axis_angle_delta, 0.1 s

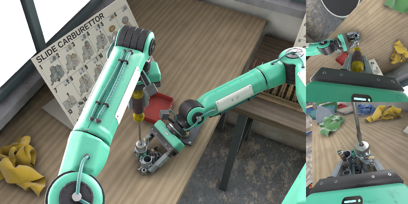R 561 -60 20, 26 85 -47, 96 -29 -1, 75. L 579 -63 278, 1 -1 -100, 64 77 0, 31. Base. Camera 139 433 1053, 40 -51 -76, -79 -61 -1

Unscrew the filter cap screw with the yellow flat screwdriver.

right position: 0.1 0.0 0.0; rotation: -0.29 -0.91 -0.30 0.1; gripper: 6.5
left position: 0.0 -0.1 0.1; gripper: 0.0
base: 0.0 0.0 0.0
